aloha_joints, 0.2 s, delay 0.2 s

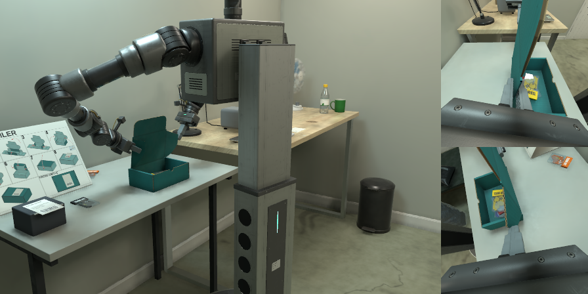R joints 75 30 -104 104 -38 -1 61, 454 -44 165, -6 60 -80, 100 9 0, 0. L joints 49 61 -91 108 -13 13 31, 425 195 153, 19 -85 -49, -97 -10 -21, 8. Torso joints 885. Base. Camera -986 1016 568, 71 -66 -25, -68 -74 0
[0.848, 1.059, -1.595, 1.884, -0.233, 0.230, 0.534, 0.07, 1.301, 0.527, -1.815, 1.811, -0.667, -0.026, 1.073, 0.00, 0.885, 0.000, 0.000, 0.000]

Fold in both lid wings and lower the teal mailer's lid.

[0.871, 1.043, -1.632, 1.885, -0.210, 0.226, 0.539, 0.06, 1.259, 0.503, -1.842, 1.934, -0.621, -0.170, 1.130, 0.00, 0.884, 0.000, 0.000, 0.000]
